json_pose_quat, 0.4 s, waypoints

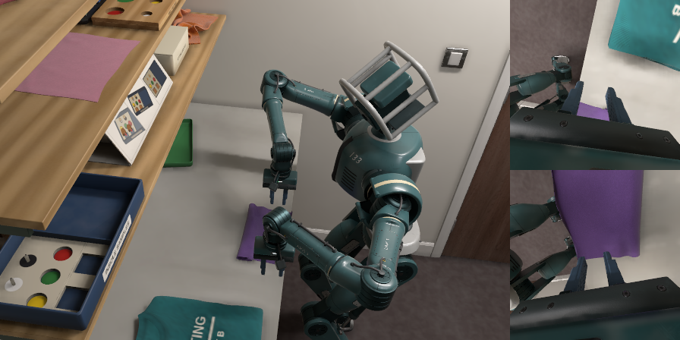R 332 -31 950, 0 1 -100, 99 -14 0, 30. L 381 303 992, 1 -1 -100, 99 -15 1, 40. Base. Camera 514 1226 2166, -6 -76 -65, -100 5 3
{"right": {"position": [0.332, -0.031, 0.950], "rotation": [0.003, -0.754, -0.657, -0.005], "gripper": 0.030}, "left": {"position": [0.381, 0.303, 0.992], "rotation": [0.007, 0.757, 0.654, 0.000], "gripper": 0.040}, "base": [0.000, 0.000, 0.000]}

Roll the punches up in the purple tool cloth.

{"right": {"position": [0.332, -0.032, 0.950]}, "left": {"rotation": [0.006, 0.757, 0.654, 0.001]}, "base": [-0.008, -0.032, 0.199]}
